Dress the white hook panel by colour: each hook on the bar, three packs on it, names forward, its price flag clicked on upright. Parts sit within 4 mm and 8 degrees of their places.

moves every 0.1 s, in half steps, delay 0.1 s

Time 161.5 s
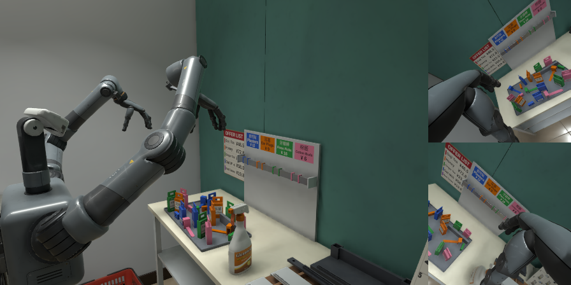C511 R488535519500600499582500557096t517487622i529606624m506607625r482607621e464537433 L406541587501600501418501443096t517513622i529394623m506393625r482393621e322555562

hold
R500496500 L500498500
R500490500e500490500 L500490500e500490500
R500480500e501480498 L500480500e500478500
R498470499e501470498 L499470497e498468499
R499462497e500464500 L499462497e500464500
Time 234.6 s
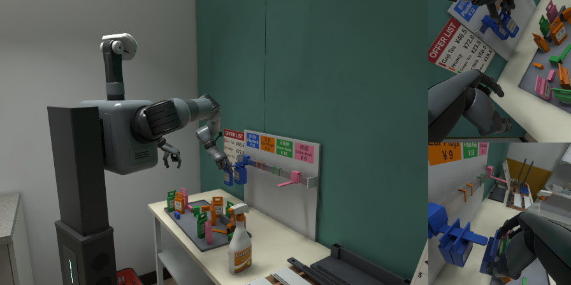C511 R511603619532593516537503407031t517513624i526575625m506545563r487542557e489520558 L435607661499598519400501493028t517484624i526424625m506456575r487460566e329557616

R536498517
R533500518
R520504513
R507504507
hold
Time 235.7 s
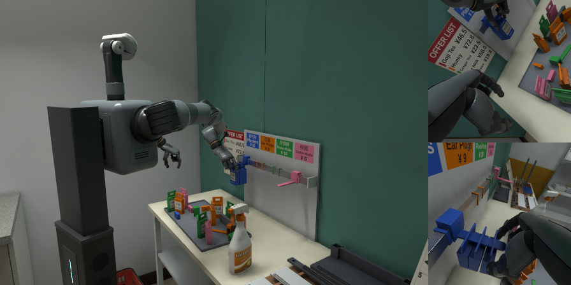C511 R518604623532593517537504407032t516512624i526576625m506545563r487542557e487525559 L435607661499598519400501493028t517484624i526424625m506456575r487460566e329557616

Rt501498500i500502500
Rt501498500i500502500
Rt500497500i500502500
Rt500494500i501508500m500499504r500499504
R493494496t500496500m500498507r500498506
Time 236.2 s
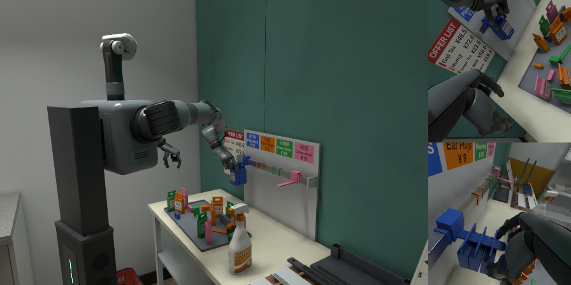C511 R518603623532593517537504407037t517509624i526579625m506545564r487542557e487525559 L435607661499598519400501493028t517484624i526424625m506456575r487460566e329557616

R483486490t500498500m500498507r500498506
R471474482m500500506r500499505
R462466477m500501505r500500504
R468470480499500502500
R478480486
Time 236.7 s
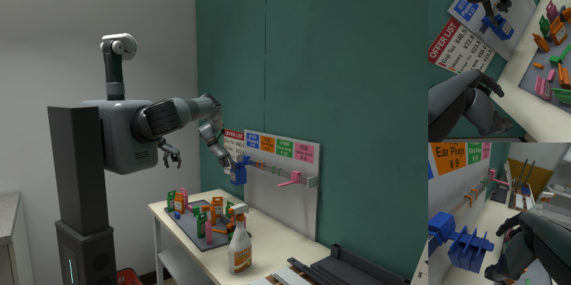C511 R512598619532593517538504407043t517506624i527586625m506544574r487540566e490515557 L435607661499598519400501493028t517484624i526424625m506456575r487460566e329557616

R488492493e499484497
Re495490501
hold
hold
hold
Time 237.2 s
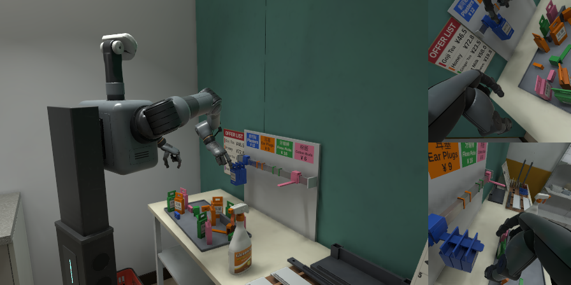C511 R510596618532593517537504407043t517506624i527586625m506544575r487540566e490513557 L435607661499598519400501493028t517484624i526424625m506456575r487460566e329557616

R500508500e500510500 L500508500e501512498
R500524500e500526500 L500524500e501528498
R500542500e500540500 L500540500e500540500
R502552501e500548500 L500550500e500546500
R502552501e500550500 L500554500e501548498
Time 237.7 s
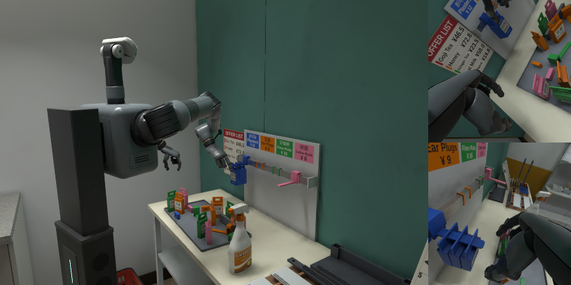C511 R510603618531593517537504407043t517506624i527586625m506544575r487540566e490521557 L435613661499598519400501493028t517484624i526424625m506456575r487460566e329564616

R500546500e500546500 L500548500e501544498
R499538497e500540500 L500538500e500540500
R499538497e500538500 L501536498e499540502
R500532500e501536498 L501532498e499538502
R500518500e501524498 L500520500e499526502
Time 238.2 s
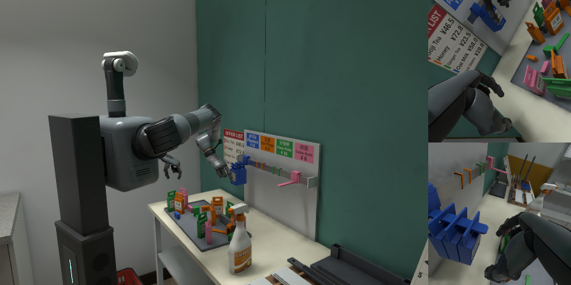C511 R510615617532593517537504407043t517506624i527586625m506544575r487540566e490532557 L435625661499598519400501493028t517484624i526424625m506456575r487460566e330576616

hold
hold
hold
R500502500
hold
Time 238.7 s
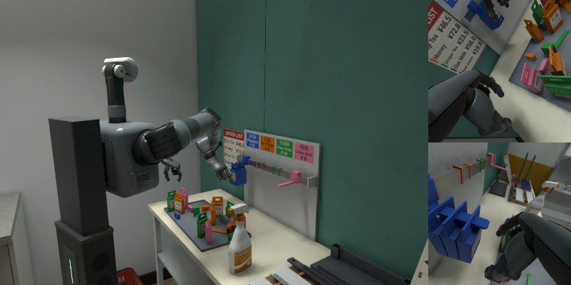C511 R510616617532593517537504407043t517506624i527586625m506544575r487540566e490533557 L435626661499598519400501493028t517484624i526424625m506456575r487460566e329577616

R498502492498502503500
R493502473494504510500
R487504445489508522500
R479508415484512535500
R476510394478516543500
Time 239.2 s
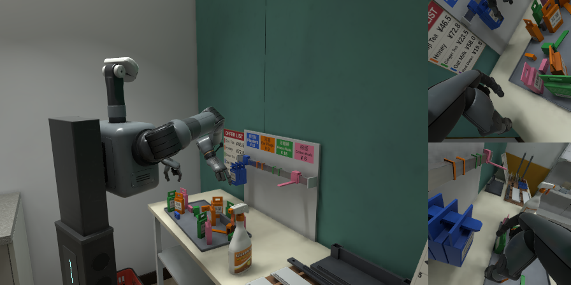C511 R506617606518598508532502405043t517506624i527586625m506544575r487540566e498530551 L434627661499598519400501493028t517484624i526424625m506456575r487460566e329577616

R473512383478518548500
R472512380479518550500
R471514379479518550500
R471514379480518551500e560514417
R472514377484516553500e555516410
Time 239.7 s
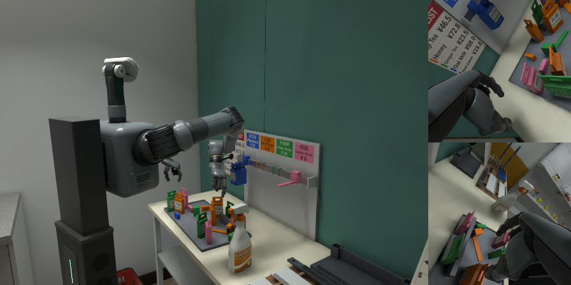C511 R498620577478597491518495402043t517506624i527586625m506544575r487540566e516532531 L435627661499598519400501493028t517484624i526424625m506456575r487460566e329577616

R471516379484516553500e548524410
R471520379485518552500e541528406
R477530407489514540500
R487546448494508525500
R494540480497502512500
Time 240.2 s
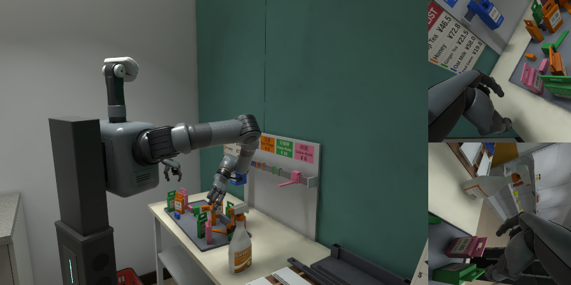C511 R490625549439578487507490401043t517506624i527586625m506544575r487540566e525539512 L435626661499598519400501493028t517484624i526424625m506456575r487460566e329577616

hold
R500504500
hold
hold
hold
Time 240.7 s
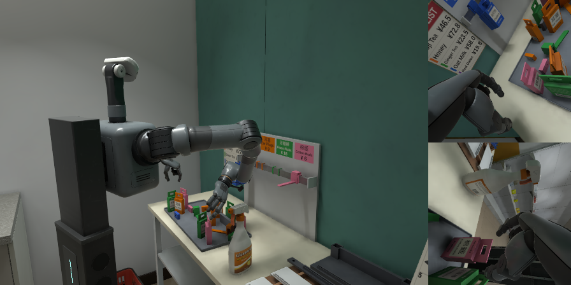C511 R489629547437576487507489401043t517506624i527586625m506544575r487540566e525541512 L435627661499598519400501493028t517484624i526424625m506456575r487460566e329577616

R499506502
R499514502
R500526500
R501536498
R499542497
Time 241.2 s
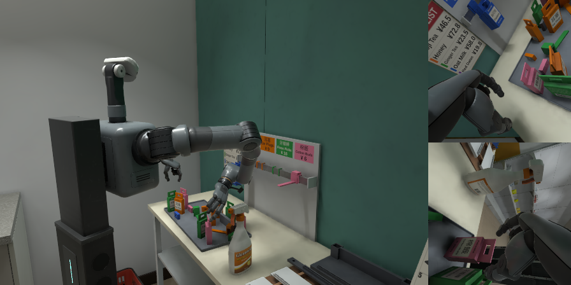C511 R489633548437576487507489401043t517506624i527586625m506544575r487540566e525544514 L435627661499598519400501493028t517484624i526424625m506456575r487460566e329577616

R498540499t500501500i500498500
R500532500t500507500i499493500
R500520500t500510500i499489500
Rt500510500i499489500
Rt500509500i499495500
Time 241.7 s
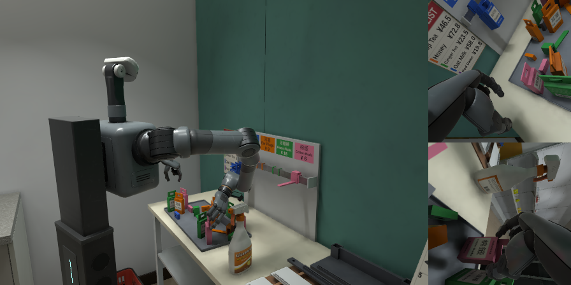C511 R489642547437576487507489401032t517512624i526578625m506544575r487540566e524549516 L435627661499598519400501493028t517484624i526424625m506456575r487460566e329577616

R500500500t501499500i500497499
Rt501503500i499493499m500500498r500500498
Rt501507499i499489498m500500497r500500497
Rt501509499m500500497r500500497
R500498500t501512499i499489498m500500497r500500497
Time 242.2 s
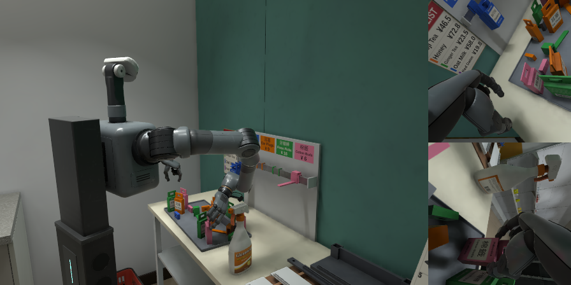C511 R489642547437576487507489401031t516512624i526575625m506544572r487540564e524549516 L435627661499598519400501493028t517484624i526424625m506456575r487460566e329577616

R500482500m500500497r500500497
R500462500500502500500t502512499m500500497r500500497
R503440499500504500500i499489498m500500497r500500497e508458479
R507424497500510500500e508448467
R518426494500524500500t502511499m500500497r500501498
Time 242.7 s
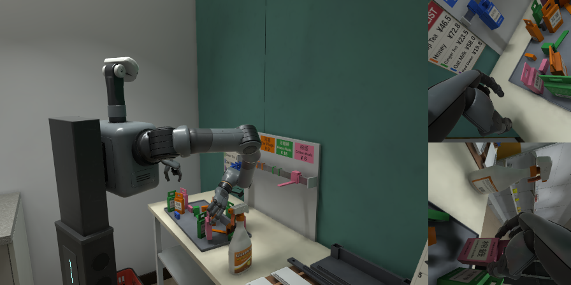C511 R490632547437576489505489401031t516513624i526575625m506544568r487540559e526541511 L435627661499598519400501493028t517484624i526424625m506456575r487460566e329577616

R530440490499538502500
R542458486499554502500m500500497r500501498
R550474484500566500500
R554480481500570500500
R554480481502574501500m500501499r500501499
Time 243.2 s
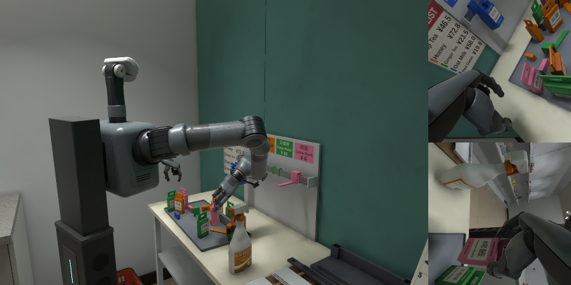C511 R500619545438577518460489409031t516513624i526575625m506544564r487541557e527535489 L435627661499598519400501493028t517484624i526424625m506456575r487460566e329577616

R551482482502574501500
R550482484499574502500e476478413
R552480485500574500500
R551480486500574500500
R549482485500574500500
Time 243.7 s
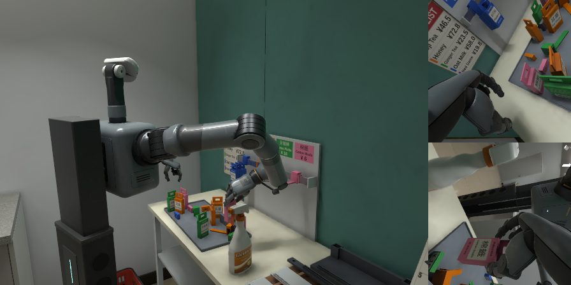C511 R515614543464577553411489456031t516513624i526575625m506545563r486542556e520530465 L435627661499598519400501493028t517484624i526424625m506456575r487460566e329577616

R548480487502574501500
R548480487503574499500
R547480489501574498500
R546482490500574500500
R547480491502574501500
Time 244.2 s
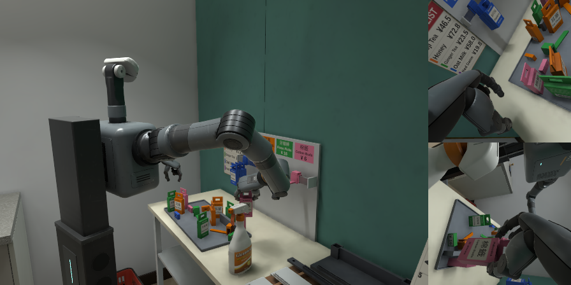C511 R529609540507577564403490524031t516513624i526575625m506545563r486542556e507526446 L435627661499598519400501493028t517484624i526424625m506456575r487460566e329577616

R547480491501574498500
R546482493501572498500
R547482496501572498500e455500466
R549482500500568500500
R553484509500552500500
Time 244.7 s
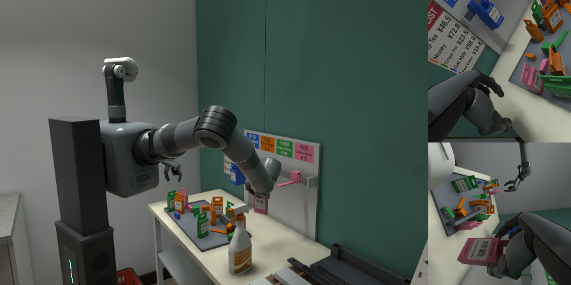C511 R544604537546577545440489579031t516513624i526575625m506545563r486542556e495524436 L435627661499598519400501493028t517484624i526424625m506456575r487460566e329577616

R553490516501534498500
R546496521501518498500
R535498519
R518498513
hold
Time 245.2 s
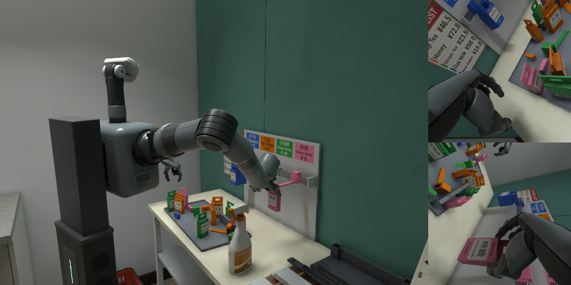C511 R556603541554577533460489591031t516513624i526575625m506545563r486542556e500526439 L435627661499598519400501493028t517484624i526424625m506456575r487460566e329577616

hold
hold
R502500501
R504500505498502499500
R507500507499504497500
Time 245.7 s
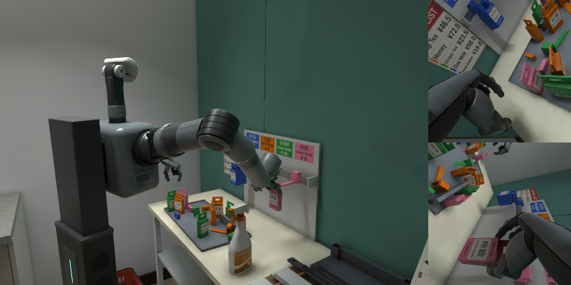C511 R557603542555577533460489591031t516513624i526575625m506545563r486542556e500526439 L435627661499598519400501493028t517484624i526424625m506456575r487460566e329577616

R510500511
R521500515500502500500
R532500520500502500500
R538500523
R538500523
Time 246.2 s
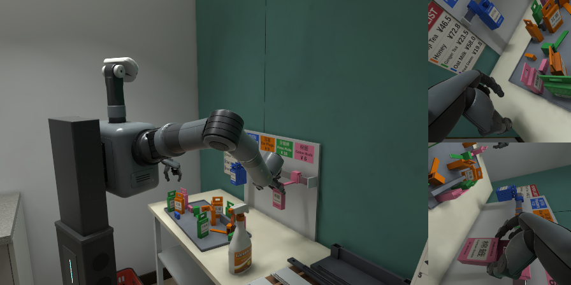C511 R563603546556576532462490592031t516513624i526575625m506545563r486542556e505526444 L435627661499598519400501493028t517484624i526424625m506456575r487460566e329577616

R539496524
R539496524
R537498520
R533500518
R523502512
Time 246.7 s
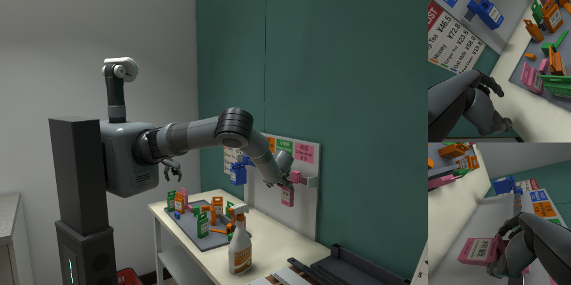C511 R572603552556576532462490592031t516513624i526575625m506545563r486542556e512526452 L435627661499598519400501493028t517484624i526424625m506456575r487460566e329577616

R510502506
R503500502
hold
hold
hold
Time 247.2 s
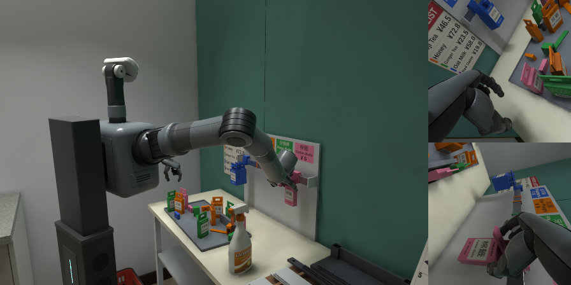C511 R575603553556576532462490592031t516513624i526575625m506545563r486542556e513526454 L435627661499598519400501493028t517484624i526424625m506456575r487460566e329577616

Rt501506500i499494500
Rt500499500i500499500
R498500499499500502500i500501500
Rt500499500i500501500
Rt500498500i500502500
R500500500t500497500i500503500
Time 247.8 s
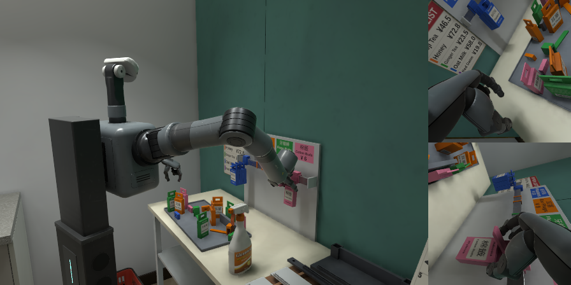C511 R575603553556577532462490592035t516510624i526578625m506545563r486542556e513526454 L435627661499598519400501493028t517484624i526424625m506456575r487460566e329577616

Rt501493500i501509500m500499504r500499504 L500494500
R493498496t501496500m500498507r500498506 L500464500
R483496490501500498500m500498507r500498507 L500428500
R466494479m500500506r500499506 L497408501
R451492470m500501505r500500504 L497410501
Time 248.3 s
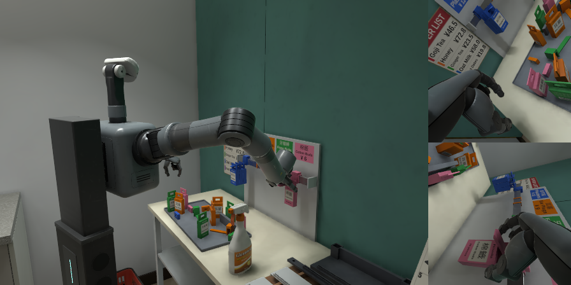C511 R571603551556576532462490592043t517505624i527586625m506543571r487540564e510526450 L435614661499598519400501493028t517484624i526424625m506456575r487460566e328571618

R439490465t500501500 L498442499
R438492467499498502500i500499500m500500502r500500502
R442502476495492509500t500507500i499493500r500500501
R447516487489484519500t500510500i499489500 L501500503
R451538503481474531500t500510500i499489500
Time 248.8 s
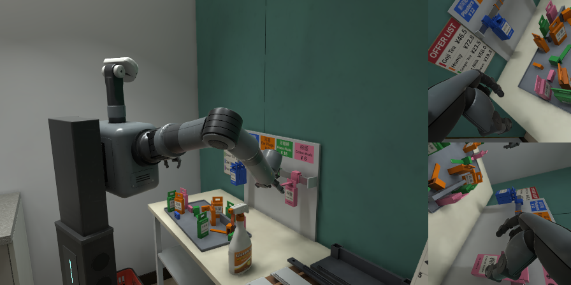C511 R555602543550580532457491590034t517511624i527580625m506544575r487540567e502524442 L434606661499598519400501493028t517484624i526424625m506456575r487460566e328568619

R453554516473466537500t500509500
R452564525468464537500t500507500i499494500
R448566531467466534500t500497500i500497500
R437562539471470529500t500502499i499491498m500500499r500500499
R427560542472474523500t500503500i500498500m500501500r500500501
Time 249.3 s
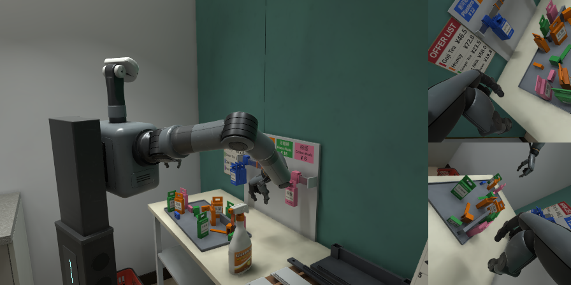C511 R539619549515597518434497575022t517518624i526569625m506544575r487540566e517531458 L435606661499598519400501493028t517484624i526424625m506456575r487460566e328568619

R417560543478480517500t500503500i500498500m500501500r500500501
R411558546483484513500t501506499i500496499m500500499r500500499
R408558547485486509500t500501500i500501500m500499500r500500499
R415556544488488509500t500501500i500503500
R441558532491494506500m500500501r500500501
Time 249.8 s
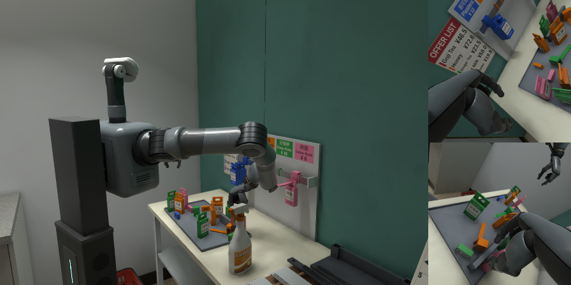C511 R516635561501600501423500564017t517523623i525568625m506544574r487540566e526540476 L434606661499598519400501493028t517484624i526424625m506456575r487460566e328568619

R470556515496498502500
R491536504
R498514499
hold
hold
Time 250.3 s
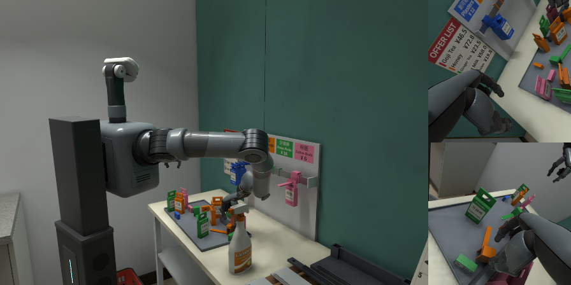C511 R512643563500600499422500563018t517523623i526570625m506544575r487540567e527545481 L435606661499598519400501493028t517484624i526424625m506456575r487460566e328568619

hold
hold
R500506500
R500516500500498500500
R500530500
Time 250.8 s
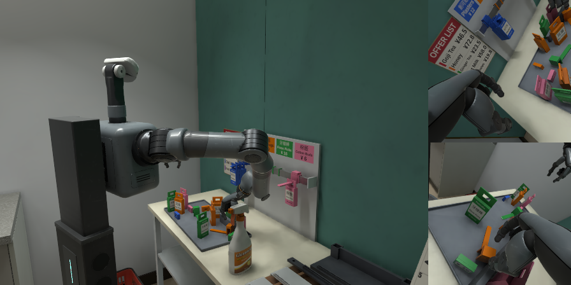C511 R512644563500600500422500563018t517523623i526570625m506544575r487540567e527546481 L434606661499598519400501493028t517484624i526424625m506456575r487460566e328568619

R499538502
R499532502
R500520500
R500510500
hold
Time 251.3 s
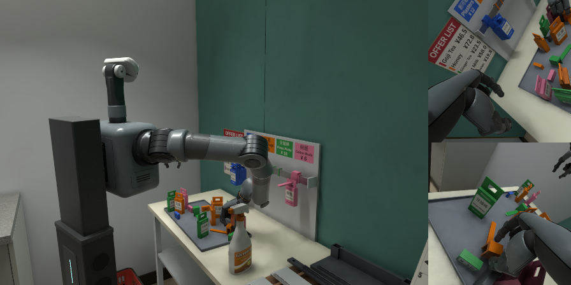C511 R512651563500600499422500562018t517523623i526570625m506544575r487540567e527550483 L435606661499598519400501493028t517484624i526424625m506456575r487460566e328568619

hold
Rt500503500i500499500
Rt500508500i499493500
Rt500512500i499490500
Rt500511500i499489500
Rt500501499i500499499r500500499
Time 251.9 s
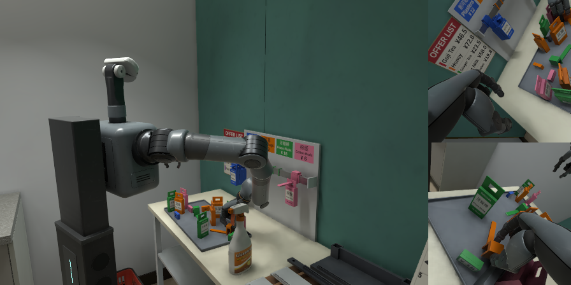C511 R512651563500600500422500562008t516530624i525564626m506544575r487540567e527550483 L434606661499598519400501493028t517484624i526424625m506456575r487460566e328568619

Rt501505497i499494497m500500497r500500497
Rt502511496i499490495
Rm500500497r500500497
Rt502512497i499489497m500500497r500500497
Rm500500497r500500497
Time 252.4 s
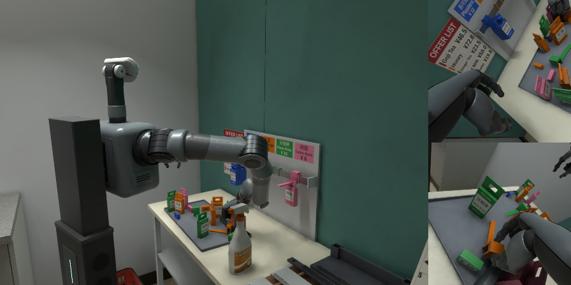C511 R512652563500600499422500562007t516530623i525563624m506544571r487540563e527550484 L434606661499598519400501493028t517484624i526424625m506456575r487460566e328568619

Rm500500497r500500497
Rt503511497m500500497r500500497
hold
R500496500m500500497r500501498
R500486500
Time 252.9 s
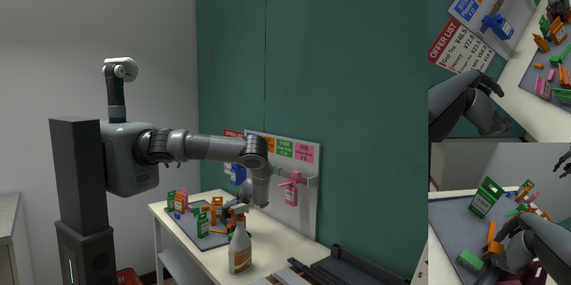C511 R512651563500600499422500562007t516530623i525563625m506544566r487541558e527550483 L434606661499598519400501493028t517484624i526424625m506456575r487460566e328568619

R500470500m500500497r500501498
R500444500
R500422500
R496416502499494502500i499489496m500501499r500501499
R491420504499488502500
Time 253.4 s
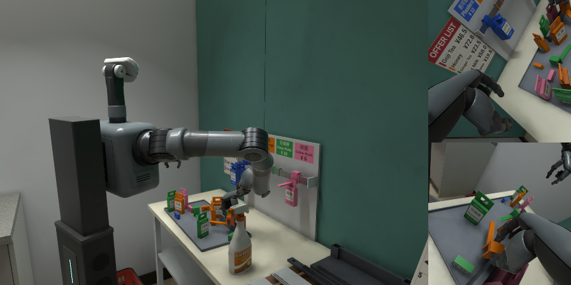C511 R511636563500600500421500561007t516530623i525563625m506544563r487542557e526541479 L434606661499598519400501493028t517484624i526424625m506456575r487460566e328568619

R485430509500478500500
R478444517500468500500e503478523
R469460523499456502500e507488546
R463472526499446502500
R456484529500436500500 L500502500
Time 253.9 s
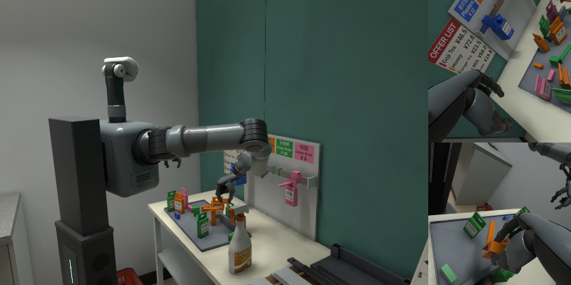C511 R505622568500600500405500531007t516530623i525563624m506545563r486543556e527537487 L434606661499598519400501493028t517484624i526424625m506456575r487460566e328568619

R451490534500430500500
R449492534500430500500
R450494533500430500500
R450492533498430499500
R448492531498428499500
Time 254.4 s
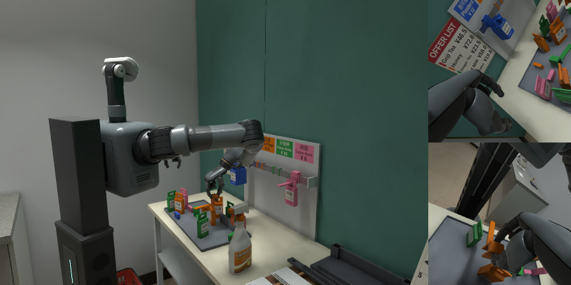C511 R492620576500600500406500466007t516530623i525563624m506545563r486543556e526540511 L434607661499598519400501493028t517484624i526424625m506456575r487460566e328568619

R447492533500428500500e469496593
R449494534500430500500
R450492533500430500500
R450492533500430500500t504511497
R450492533500430500500
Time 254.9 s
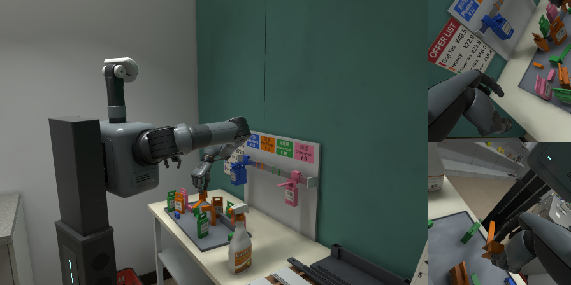C511 R478618585499600499447499415007t516530623i525563624m506545563r486543556e515539535 L434607661499598519400501493028t517484624i526424625m506456575r487460566e328568619

R448492531501428498500
R448494531501428498500
R450494533500430500500
R452496529500434500500
R456502527500438500500
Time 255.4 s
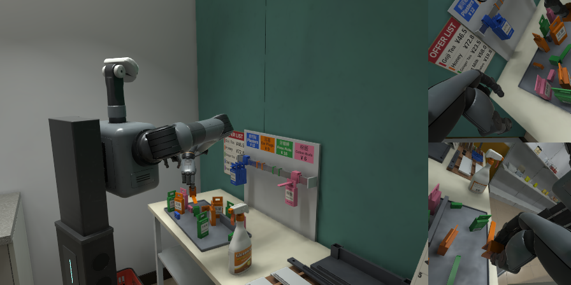C511 R464616594500600499511499401008t517530623i525563624m506545563r486543556e499538552 L434607661499598519400501493028t517484624i526424625m506456575r487460566e328568619

R462512524501448498500
R470522519503458499500
R480534514502470501500
R488544509500480500500
R493556503500490500500
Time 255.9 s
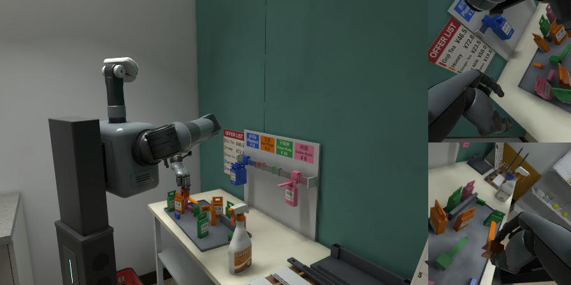C511 R457625599500600499546499411008t517530623i525563624m506545563r486543556e488540559 L434607661499598519400501493028t517484624i526424625m506456575r487460566e328568619

R497562501
R500566500
R501566498
R501562498
R500556500
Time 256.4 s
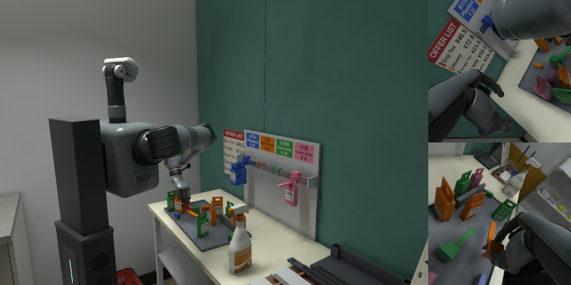C511 R457643599500600499546499411008t517530623i525563624m506545563r486543556e484551560 L434607661499598519400501493028t517484624i526424625m506456575r487460566e328568619

R498544499
R498526499
R500512500
hold
hold
